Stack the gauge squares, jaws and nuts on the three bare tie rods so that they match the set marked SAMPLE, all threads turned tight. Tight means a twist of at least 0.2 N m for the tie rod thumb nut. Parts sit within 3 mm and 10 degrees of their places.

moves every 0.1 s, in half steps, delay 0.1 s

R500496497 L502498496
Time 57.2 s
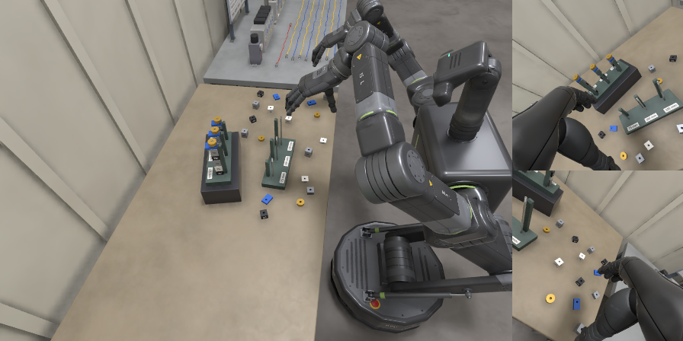C550 R554662511500600500401500517096t515488623i521606624m504606625r487607622l472604602e626670530 L524636416500600500598500483096t515512623i521394624m504394625r487393622l472396602e548611334

Rm500498500
Ri498500500m500481499r500489501l500498501 L500498497
Ri496500500m500456485r500458494l502476507
Ri495500500m502444462r502436467l506446496
Rm502458456r503448447l507438468
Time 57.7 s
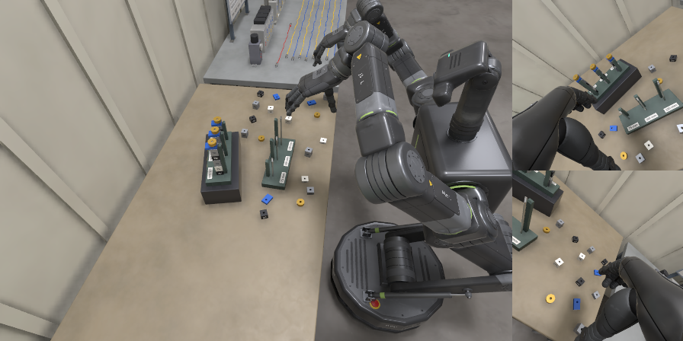C550 R554662511500600500401500517087t515488623i518605624m504574618r487579621l473590608e626670530 L524636415500600500598500483096t515512623i521394624m504394625r487393622l472396602e548611334

Ri498500500m502481468r502475456l504461454
Rl502488462
Rm500499493
Ri499499500m500500495r500501495l501500494
R497498485500504500500t500506501i499494501l500500498 L500498483
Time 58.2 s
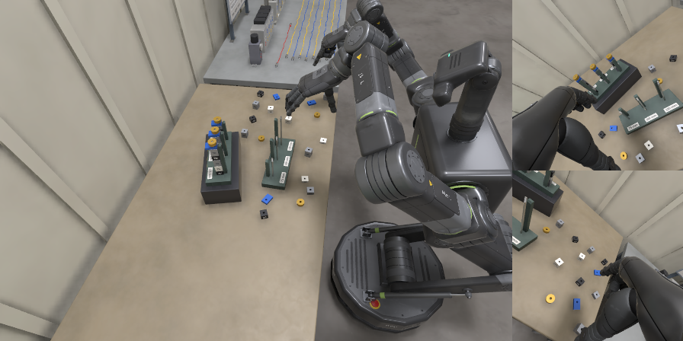C550 R554662511500600500401500517072t515488623i516605624m506543577r490539571l479539561e626670530 L524636415500600500598500483096t515512623i521394624m504394625r487393622l472396602e548611334

R490498463498508501500t500511501i500489501e472500498 L496498461503504500500
R480496438494514502500t500512501i500486501e456496497 L489498434507508500500
R473496418491522501500t500513500i500487500e442488495 L486498412509510499500
R468496407491528501500t500513500i500487500e431474490 L486500397510512497500
R467496406491530504500t500513500i500488500e431466486 L484500391509512496500
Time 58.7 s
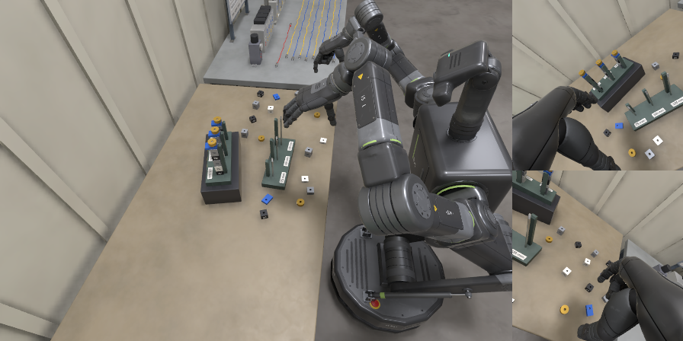C550 R549662496499600495405500530048t515503624i515588625m506544574r490540567l478539560e616669529 L521636400501600505597500477096t515512623i521394624m504394625r487393622l472396602e547615320

R469496404489530505500t500503500i500498500e430462481 L484498388509512496500
R470498406489528505500t500507500i500494500m500500499r500500499l501500499e430454474 L484498388509512496500
R470496406492528506500t500501500i500497500m501500500l501500500e429448470 L484498388510512497500
R471496405492530506500t500503500i500495500e430436461 L483500387509512496500
R470496403492530506500t500503500m500500501e433434454 L483500387509512496500e519534457
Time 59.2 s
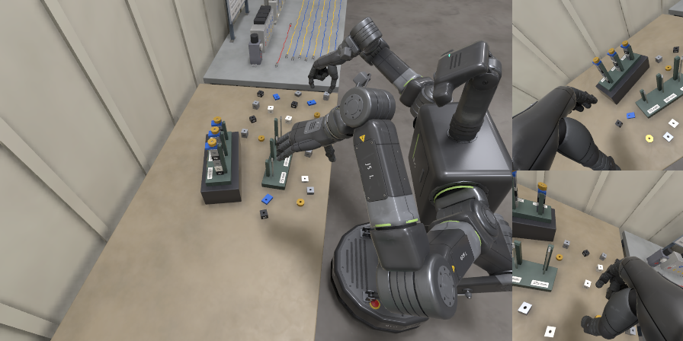C550 R539661471492599488417500555032t515513624i515578625m506544574r490540566l479539559e596657523 L516636371505599514594500466096t515512623i521394624m504394625r487393622l472396602e552629292

R470496406490528507500i500496500e434434446 L481500388509512496500e536550437
R470498406490528507500t500510499i501490499m500500498r500500498l500500498e439434438 L484500388510512497500e543546440
R471498405491528509500t500501500i500499500m500500499r501500500l500500501e447426430 L484498388509512496500e538542450
R471498408491528509500t499500500i500503500m500500501r500500501l500500501e456418421 L484498391509512496500e532538465
R470496406491530509500t500497500m500500501r500500501l500500501e466414411 L484498391509512496500e527532469
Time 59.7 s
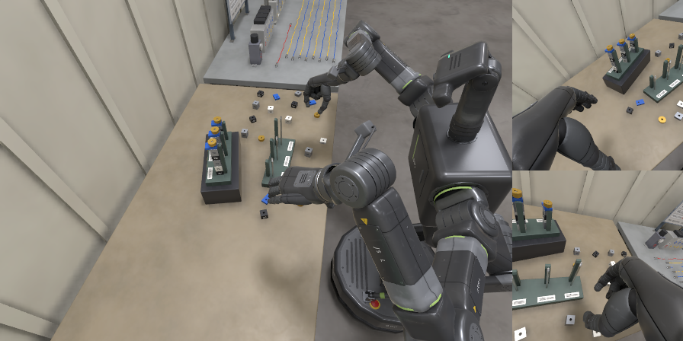C550 R530661444481597485435500576023t515519624i515572625m506544573r490540565l479539559e579638507 L511637340511597522589500455096t515512623i521394624m504394625r487393622l472396602e561643275

R471498408493530507500t500499500e473414401 L484500391507512495500e522522479
R471496408494528509500e482416392 L484498391507514495500e516514488
R472496409494528509500e492422385 L483498394508514494500
R472498409495528511500e496434377 L483498394508512494500
R473498414495528511500e488462381 L483498401507512495500
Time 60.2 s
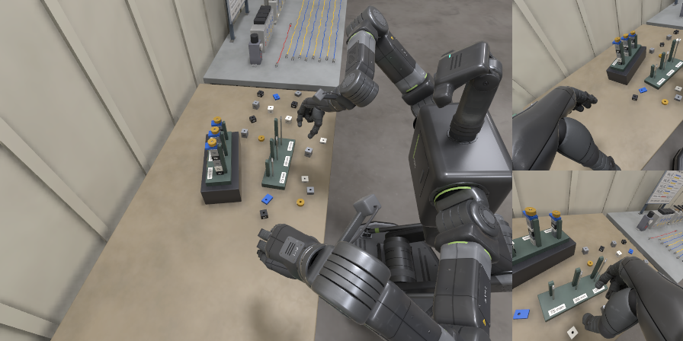C550 R521661419470594486458500591028t515517624i515576625m506544574r490540566l479539560e572615479 L506637310519594529583500444096t515512623i521394624m504394625r487393622l472396602e567648270

R475496420495528511500e475494393 L486498414507512495500
R479496436495526511500e472510412 L491498435507510495500
R486500453497522510500 L493496456504510495500
R496498473497514507500 L497496475502508496500e488476518
hold
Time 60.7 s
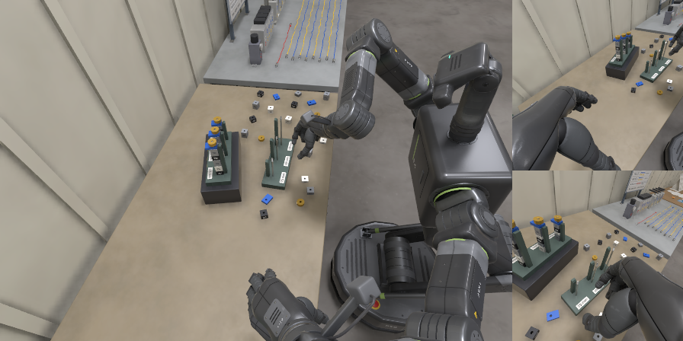C550 R514661400459591493481499598028t515517624i515576625m506544574r490540566l479539560e567612453 L502637291527590533577500436096t515512623i521394624m504394625r487393622l472396602e562645274

L504494502
R502498503500500500500
hold
hold
hold
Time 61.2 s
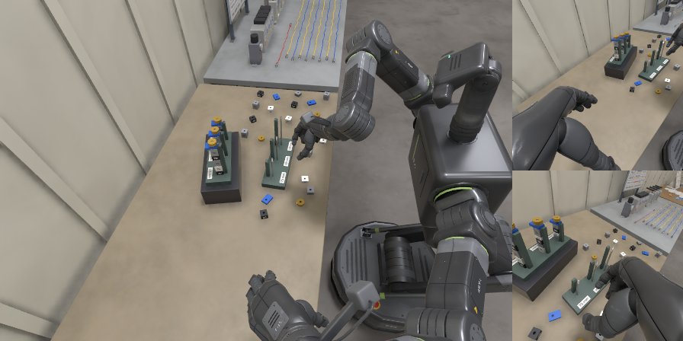C550 R514661400459591493482500598028t515517624i515576625m506544574r490540566l479539560e567612451 L502637290527590533577500436096t515512623i521394624m504394625r487393622l472396602e562643275

R504498502
R505496504 L506494505
R505496504
hold
hold
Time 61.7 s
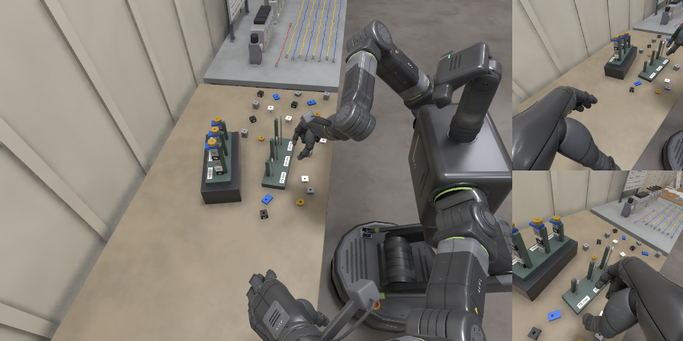C550 R514661400459591493482500598028t515517624i515576625m506544574r490540566l479539560e567612451 L502637290527590533577500436096t515512623i521394624m504394625r487393622l472396602e562643275

hold
R512504521500502500500t500501500e511488512
R523512543e523478528
R525520566498504501500e520486549
R521528584500506500500e512500565
R511534595500508500500e508510573
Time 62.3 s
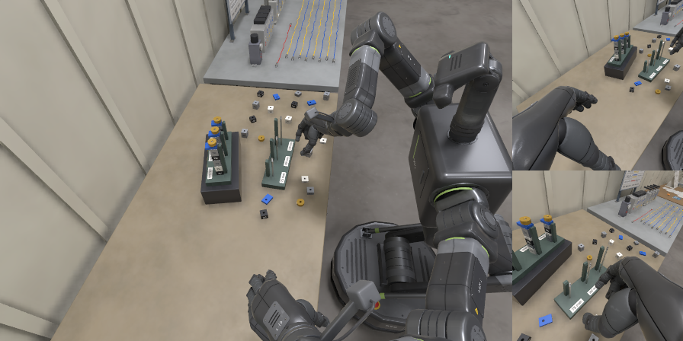C550 R517664408458591493484500599027t515518624i515576625m506544574r490540566l479539560e570609458 L502637290527590533577500436096t515512623i521394624m504394625r487393622l472396602e562643275

R505538600500508500500e519502568
R502540602500508500500e528498563
R499536599500508500500e525506563
R498538600502508499500e519518568
R493538601502508499500
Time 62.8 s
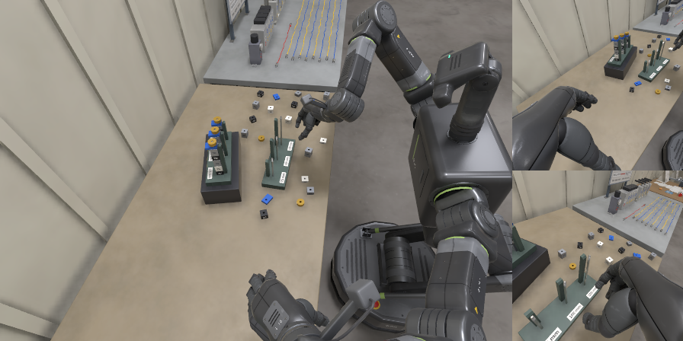C550 R518674435457590496491500600027t515518624i515576625m506544574r490540566l479539560e576610478 L502637290527590533577500436096t515512623i521394624m504394625r487393622l472396602e562643275

R489538601500508500500
R489538601500508500500e514544571
R488538600500508500500e518544566
R484538598500508500500
R481538597500508500500
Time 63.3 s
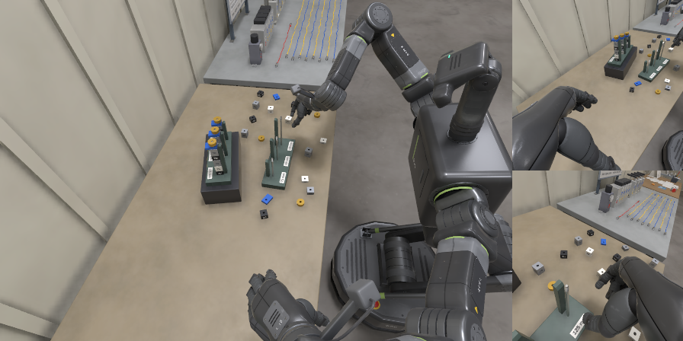C550 R515685462458591499498500600027t515518624i515576625m506544574r490540566l479539560e581620497 L502637290527590533577500436096t515512623i521394624m504394625r487393622l472396602e562643275

R481538597501508502500
R478540597501506502500e516554550
R474538597500506500500e514560547
R471538597500508500500e514556540
R468538592501508502500e509558533
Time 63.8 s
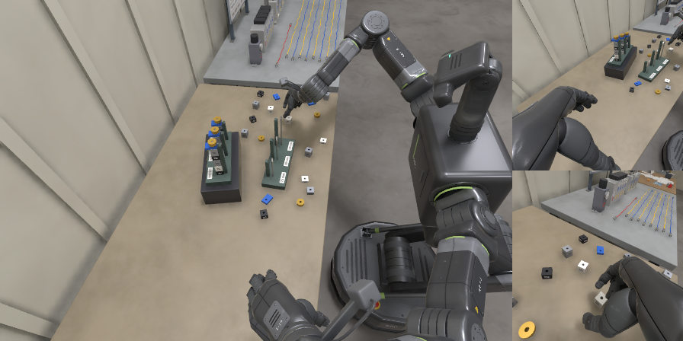C550 R509696489458591501504500600027t515518624i515576625m506544574r490540566l479539560e587633511 L502637290527590533577500436096t515512623i521394624m504394625r487393622l472396602e562642275

R463534586501508502500e500548520
R462530574501508502500
R465522554501506502500
R470512534501506502500
R483504514
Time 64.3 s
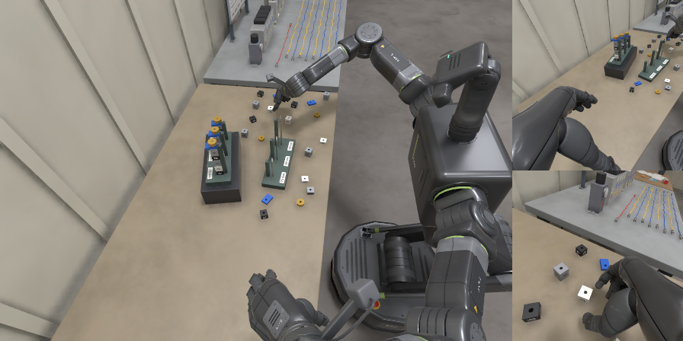C550 R499706510459591505511500599027t515518624i515576625m506544574r490540566l479539560e586644515 L502637290527590533577500436096t515512623i521394624m504394625r487393622l472396602e562643275

R494498502
hold
hold
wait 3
R502498499
hold
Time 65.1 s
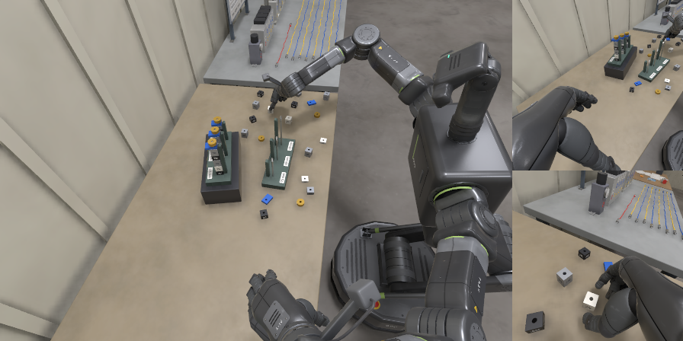C550 R497706512458591506513499599027t515518624i515576625m506544574r490540566l479539560e584645514 L502637290527590533577500436096t515512623i521394624m504394625r487393622l472396602e562643275

hold
hold
R499516513t500504500i500496500
R497534524
R500540520498500501500t500504500i500496500
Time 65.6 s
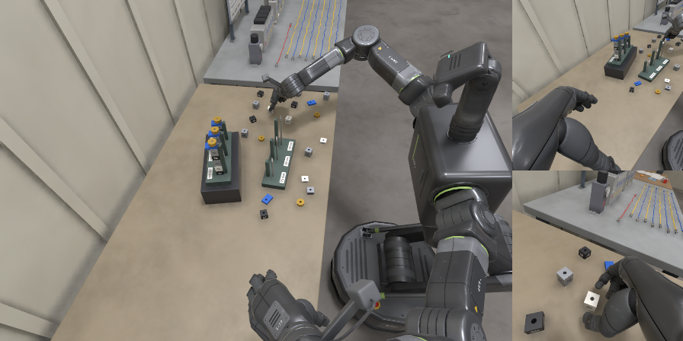C550 R496709513458591506513499599024t515520624i515574625m506544574r490540566l479539560e584645514 L502637290527590533577500436096t515512623i521394624m504394625r487393622l472396602e562643275

R501536509t500504500i500496500
R502520503i500496500
Rt500503500i500496500
Rt500504500i500496500
Ri500496500
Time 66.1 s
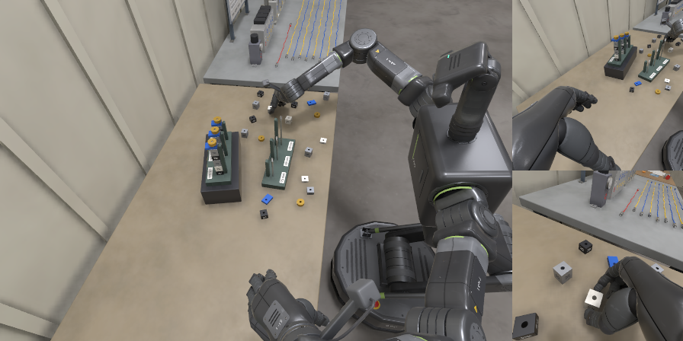C550 R496715515458591505513500599016t515525624i515568625m507544574r490540566l479539560e583649515 L502637290527590533577500436096t515512623i521394624m504394625r487393622l472396602e562643275

Rt500504500i500496500
Rt500504500i500496500
Rt500504500i500496500
R501496502t500501500i500499500e502508503
R500484500t500506498i500494498m500500499r500500499l500500499e502508503
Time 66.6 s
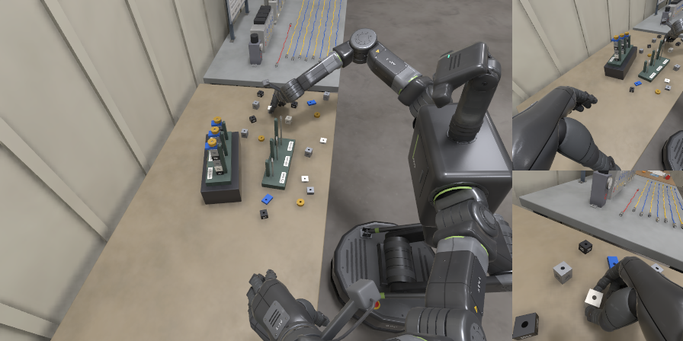C550 R496715515458590505513500599011t515528625i515565626m507544574r490540566l479539560e583649515 L502637290527590533577500436096t515512623i521394624m504394625r487393622l472396602e562643275

R495468496t501511497i502489496m500500497r500500497l501500497e499496498
R484446482500502500500t501514496i502486496e484482484
R476432463i502487496m500500497r500500497
R471424439500504500500t501514496m500500497r500500497l501500497
R476432421i502487496m500500497
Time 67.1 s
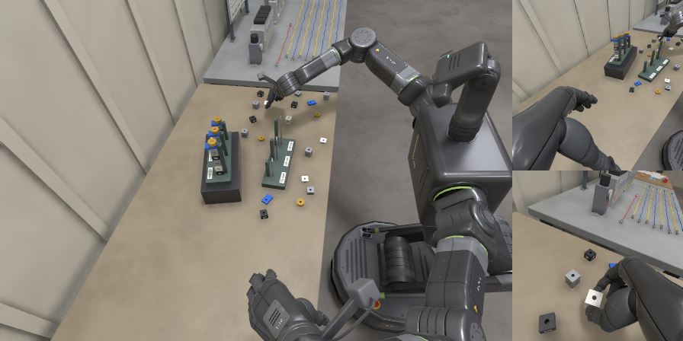C550 R491703510458591506514500599009t515529624i515563625m507544571r490540563l479539557e581647513 L502637291527590533577500436096t515512623i521394624m504394625r487393622l472396602e562643275

R482438410500504500500m500500497r500500497
R487442406500504500500t502514496m500500497r500500497l500500498e457460440
R496446405500504500500e464458440
R502448403m500500497r500501498l500501498e468466442
R505454400500502500500e467470437
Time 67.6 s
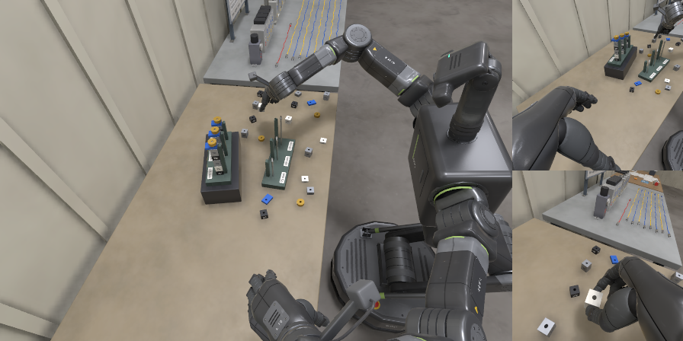C550 R487687484458591507518500598009t515529624i516563625m507544566r491540559l479539553e570637498 L502637290527590533577500436096t515512623i521394624m504394625r487393622l472396602e562642274

R509456400500504500500e468474434
R516456398m500501498r499501499l500501499e474466430
R521462399500504500500e486452422
R528466399e495446417
R536470403497502500500r500501499l500501499e501450423
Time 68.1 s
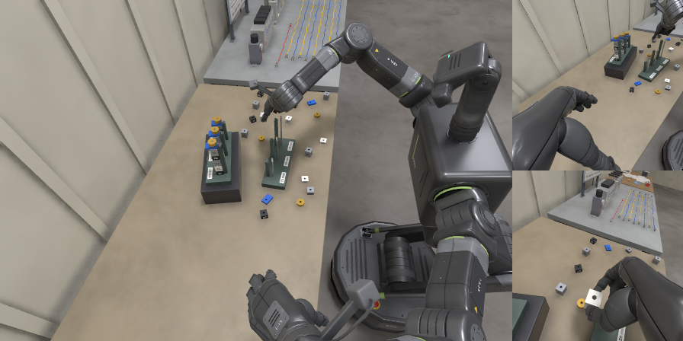C550 R490676456458590509521500598010t515529624i516563625m507545563r490541557l479541552e563627480 L502637290527590533577500436096t515512623i521394624m504394625r487393622l472396602e562643274

R542482418497504500500
R543496437500504500500
R534512466r500502499
R522516487499502498500
R512512499
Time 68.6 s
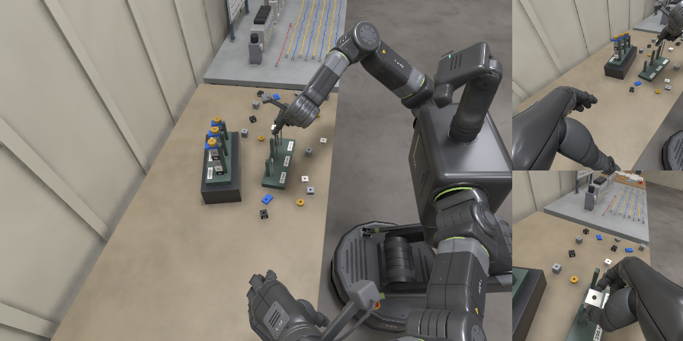C550 R500675438459590510523500597010t515529624i516563625m507545563r490543556l478542551e563619467 L502637290527590533577500436096t515512623i521394624m504394625r487393622l472396602e562643275

hold
R503498500
hold
hold
R503504500
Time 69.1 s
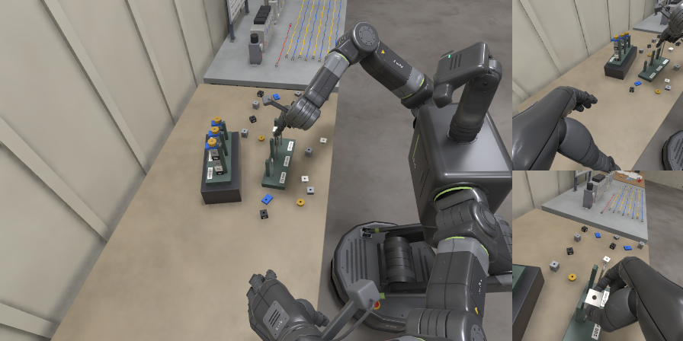C550 R500677438459591510524500597010t515529624i516563625m507545563r490543556l478542551e563620467 L502637290527590533577500436096t515512623i521394624m504394625r487393622l472396602e562643275

R502512499500502500500
R502518499
R501518502
R502510503
hold
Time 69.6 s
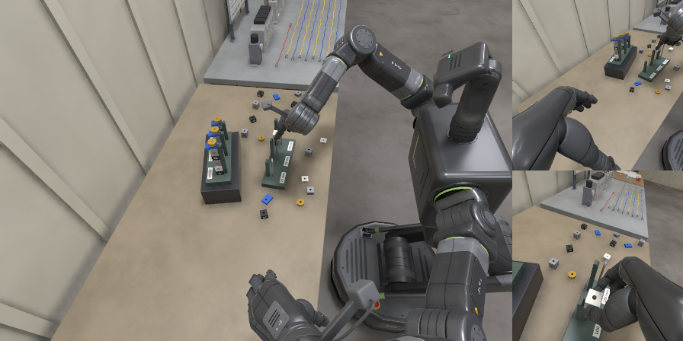C550 R500681437460591510525500597010t515530624i516563625m507545563r490543556l478542551e561622466 L502637290527590533577500436096t515512623i521394624m504394625r487393622l472396602e562643274

hold
hold
hold
hold
hold
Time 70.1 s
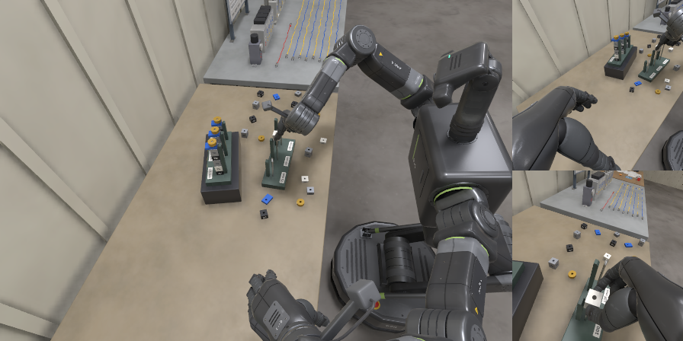C550 R500681437460591510525500597010t515529624i516563625m507545563r490543556l478542551e561622467 L502637290527590533577500436096t515512623i521394624m504394625r487393622l472396602e562643274

hold
R502526503
R502556503
R501580502
R503586500
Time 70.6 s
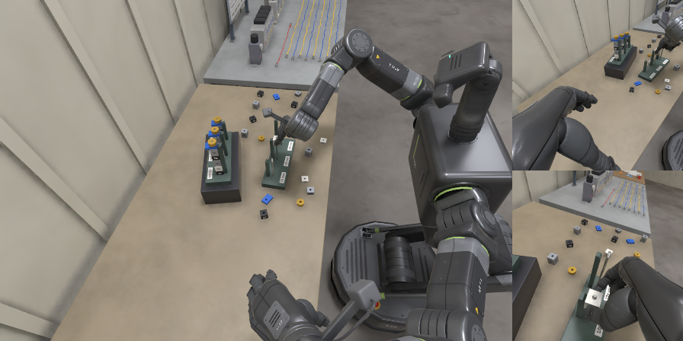C550 R500689438460591510525500597010t515529624i516563625m507545563r490543556l478542551e560625467 L502637290527590533577500436096t515512623i521394624m504394625r487393622l472396602e562643274

R503586500
R503576500
R504552502e487524492
R504526502e493510490
R503508500
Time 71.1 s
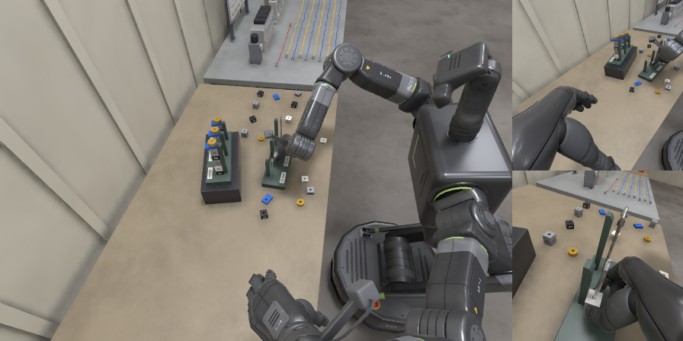C550 R500709438460591510525500597010t515529624i516563625m507545563r490543556l478542551e554635466 L502637290527590533577500436096t515512623i521394624m504394625r487393622l472396602e562643274

hold
hold
hold
Rt501507498i500493498
Rt501500500i500499500
R502494503t500499500i500501500
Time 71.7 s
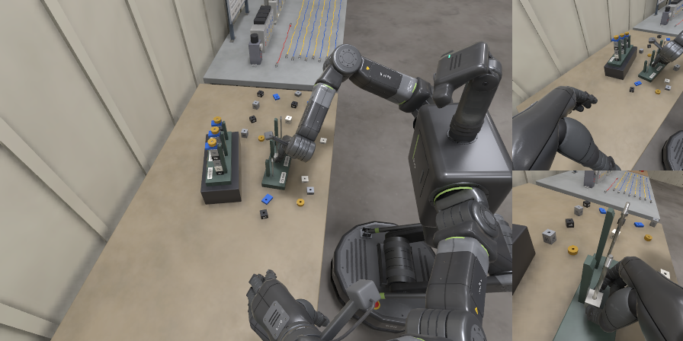C550 R500710438460591510525500597010t515529624i515564625m507545563r490543556l478542551e554635465 L502637290527590533577500436096t515512623i521394624m504394625r487393622l472396602e562643274

R504492502t500499500i501502500
R509486499501502502500t500498500i501502500
R514476500501506502500t500497500i500502500
R528456505500508500500t500491500i500508500m500499504r500498504l500499503
R538440515499512498500i499509500m500498507r500499503
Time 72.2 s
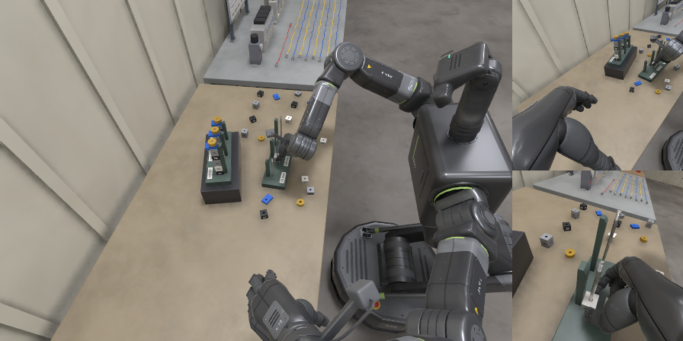C550 R502706437459591512527500596015t515526624i516567625m507545563r490543556l478542551e554633465 L502637290527590533577500436096t515512623i521394624m504394625r487393622l472396602e562643274

R540438543498512501500m500498508r500498507l501498506
R541452571500512500500m499500506r500499504l500499504
R538470591500512500500m499501504r500500504l500500503
R533484597500514500500m500501503r500500502l500500502
R528496601500514500500m500500502r500500502e540496567
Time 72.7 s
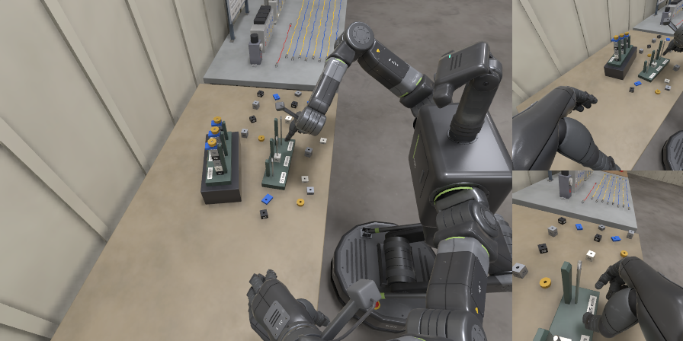C550 R513694454460590516538501593026t515518624i515575625m506543573r490541563l478540557e564625479 L502637290527590533577500436096t515512623i521394624m504394625r487393622l472396602e562643274

R523502601500512500500e541502564
R522506603502512499500r500500502l500500501e543506563
R522508603502512499500r500499501
R521510601500514500500r500499501
R519512602500514500500r500499501
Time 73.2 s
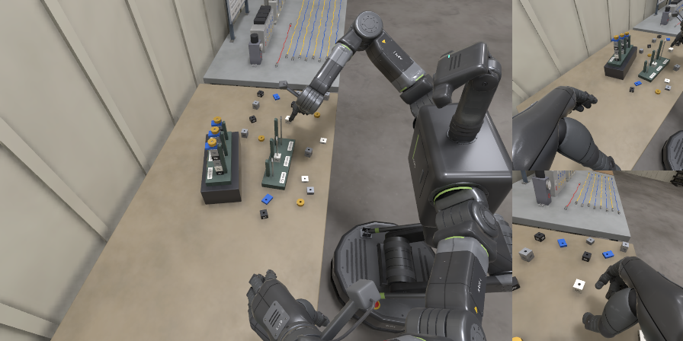C550 R519695481463591520548500588026t515518624i515575625m506543574r490541565l478540559e576626497 L502637290527590533577500436096t515512623i521394624m504394625r487393622l472396602e562643275

R517514603500512500500l501499501
R516516602500512500500
R516516602501512502500e540518538
R516518602503514500500e537520535
R516518602502514499500e536540540
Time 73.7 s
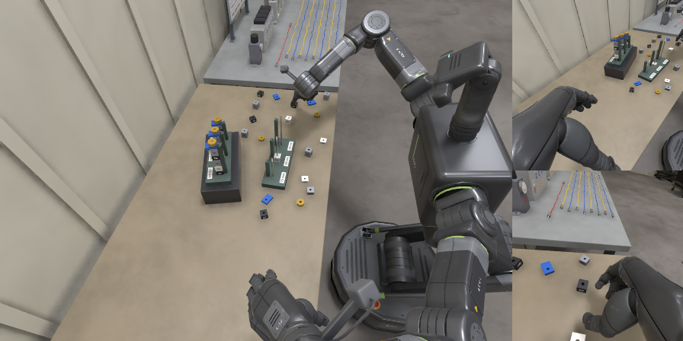C550 R523700509465591524558501581026t515518624i515575625m506543574r490540566l479539560e588632511 L502637290527590533577500436096t515512623i521394624m504394625r487393622l472396602e562643275

R514520603500512500500e534550540
R513520597501512502500e533548536
R513518587501512502500e523540525
R512514568500512500500
R508508549500508500500
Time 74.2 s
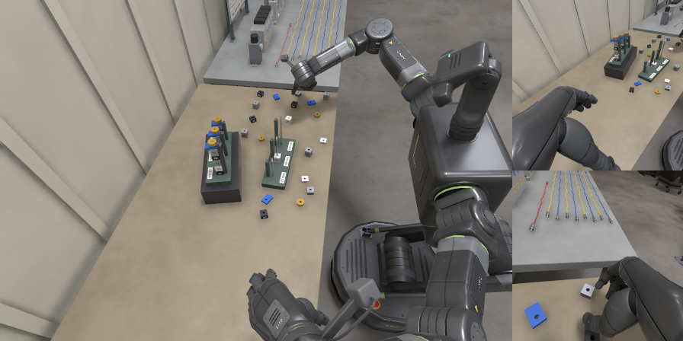C550 R527705535469591528568500574026t515518624i515575625m506543574r490540566l479539560e597644521 L502637291527590533577500436096t515512623i521394624m504394625r487393622l472396602e562642275

R503504525501504502500
hold
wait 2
R503496500
R504500502t500502500i500497500
R507518510t500505500i500495500e502518506
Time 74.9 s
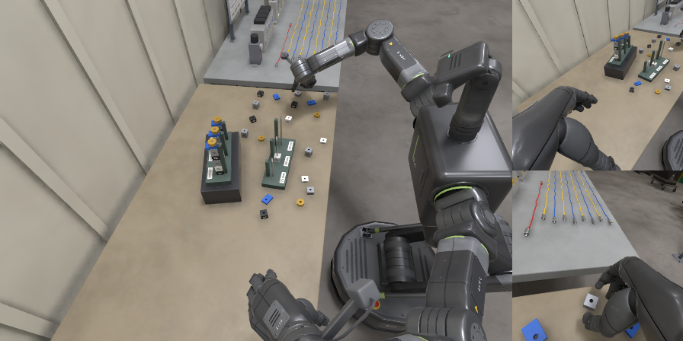C550 R527706540469591529570501572026t515518624i515575625m506543574r490540566l479539560e598645522 L502637290527590533577500436096t515512623i521394624m504394625r487393622l472396602e562643275

R512536516i500495500e505532511
R510544515t500504500i500495500e503536510
R505540507500500500500t500504500i500495500
R504524502i500495500
Rt500504500i500495500
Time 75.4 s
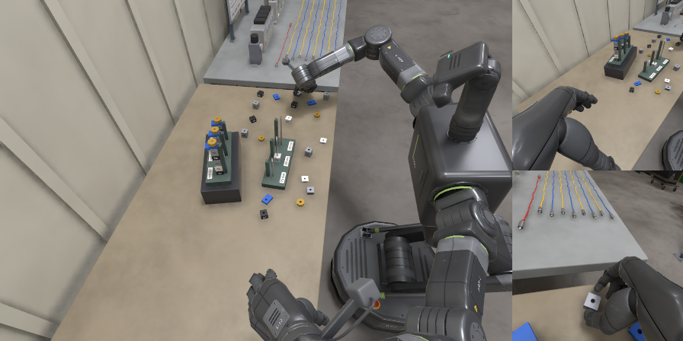C550 R529715542470591529570500571018t515523624i515569626m506543574r490540566l479539560e599652524 L502637291527590533577500436096t515512623i521394624m504394625r487393622l472396602e562643275

Rt500504500i500495500
Rt500504500i500495500
Rt499504500i500494500
Ri500496499
Rt500508498i501491497m500500498r500501498l500501498
